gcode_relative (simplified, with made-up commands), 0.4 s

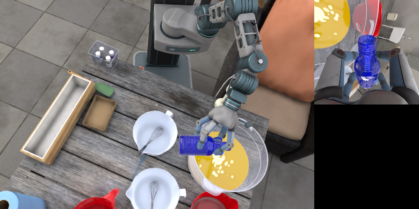R 738 73 1010, 69 -41 -60, 20 -68 70, 78, tips 0 -37 157, 40 0 157, 0 59 157, -57 0 157. Camera 988 -197 1909, -42 8 -91, 2 100 8

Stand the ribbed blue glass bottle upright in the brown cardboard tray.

G91 G1 X0.9 Y-0.3 Z-4.5 A-7.0 B0.4 C0.1 S62.3
M100 (index) 0.0 -1.0 0.0
